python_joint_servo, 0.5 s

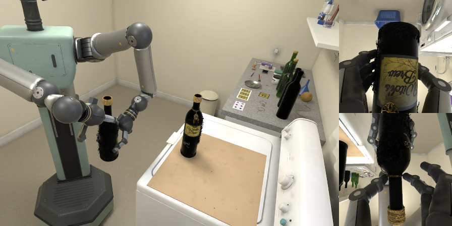R joints 106 -15 -121 48 -10 82 -21, 472 254 241, -65 45 -61, -56 -83 -1, 30, tips 0 -25 145, 23 58 147, 0 23 149, -23 58 147. L joints 122 27 146 126 77 0 -7, 463 254 99, 54 -69 -48, 79 62 -1, 66, tips 0 45 145, 23 -41 147, 0 -39 146, -23 -35 147. Torso joints 783. Camera 1198 233 731, -78 31 -54, 31 95 8
right.servo_j([1.859, -0.263, -2.105, 0.844, -0.169, 1.435, -0.373])
right.gripper.move(0.030)
right.move_thumb(0.000, -0.025, 0.145)
right.move_index(0.023, 0.058, 0.147)
right.move_middle(0.000, 0.023, 0.149)
right.move_ring(-0.023, 0.058, 0.147)
left.servo_j([2.128, 0.472, 2.553, 2.196, 1.348, 0.001, -0.125])
left.gripper.move(0.066)
left.move_thumb(0.000, 0.045, 0.145)
left.move_index(0.023, -0.041, 0.147)
left.move_middle(0.000, -0.039, 0.146)
left.move_ring(-0.023, -0.035, 0.147)
torso.move(0.783)

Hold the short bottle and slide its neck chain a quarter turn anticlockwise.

right.servo_j([1.888, -0.089, -1.997, 1.147, -0.255, 1.106, -0.271])
right.gripper.move(0.028)
right.move_middle(0.000, 0.021, 0.148)
left.servo_j([2.133, 0.467, 2.548, 2.201, 1.347, -0.002, -0.128])
left.gripper.move(0.051)
left.move_thumb(0.000, 0.025, 0.143)
left.move_index(0.023, -0.027, 0.145)
left.move_middle(0.000, -0.025, 0.144)
left.move_ring(-0.023, -0.025, 0.145)
